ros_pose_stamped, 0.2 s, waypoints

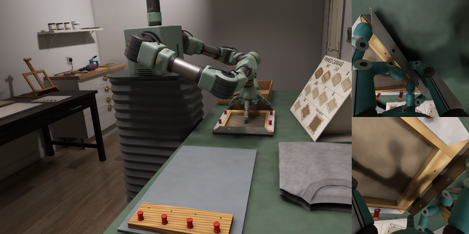R 423 126 18, 0 22 -98, -3 97 22, 142, tips 0 -110 127, 96 55 129, -95 55 129. L 420 190 26, 1 -26 -97, -3 97 -26, 11, tips 0 3 148, 17 -9 108, -16 -9 109. Base. Camera 604 -1254 441, -36 88 -29, 93 36 -8
right_pose: {position: {x: 0.4227, y: 0.1256, z: 0.0177}, orientation: {x: -0.013, y: 0.994, z: 0.111, w: 0.001}}
right_gripper: {position: 0.1421}
right_thumb: {thumb_x: 0.0000, thumb_y: -0.1099, thumb_z: 0.1265}
right_index: {index_x: 0.0956, index_y: 0.0550, index_z: 0.1285}
right_middle: {middle_x: -0.0955, middle_y: 0.0551, middle_z: 0.1288}
left_pose: {position: {x: 0.4199, y: 0.1901, z: 0.0261}, orientation: {x: -0.017, y: 0.991, z: -0.131, w: 0.001}}
left_gripper: {position: 0.0113}
left_thumb: {thumb_x: 0.0000, thumb_y: 0.0032, thumb_z: 0.1483}
left_index: {index_x: 0.0166, index_y: -0.0094, index_z: 0.1082}
left_middle: {middle_x: -0.0163, middle_y: -0.0092, middle_z: 0.1085}
base: {forward: 0.0000, left: 0.0000, turn_left: 0.000}

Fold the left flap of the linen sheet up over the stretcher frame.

right_pose: {position: {x: 0.4226, y: 0.1187, z: 0.0316}, orientation: {x: -0.012, y: 0.970, z: 0.244, w: -0.001}}
right_thumb: {thumb_x: 0.0000, thumb_y: -0.1074, thumb_z: 0.1287}
right_index: {index_x: 0.0959, index_y: 0.0556, index_z: 0.1280}
right_middle: {middle_x: -0.0957, middle_y: 0.0551, middle_z: 0.1286}
left_pose: {position: {x: 0.4199, y: 0.1833, z: 0.0278}, orientation: {x: -0.016, y: 0.991, z: -0.133, w: 0.001}}
left_gripper: {position: 0.0144}
left_thumb: {thumb_x: 0.0000, thumb_y: -0.0071, thumb_z: 0.1422}
left_index: {index_x: 0.0165, index_y: -0.0093, index_z: 0.1086}
left_middle: {middle_x: -0.0163, middle_y: -0.0094, middle_z: 0.1089}
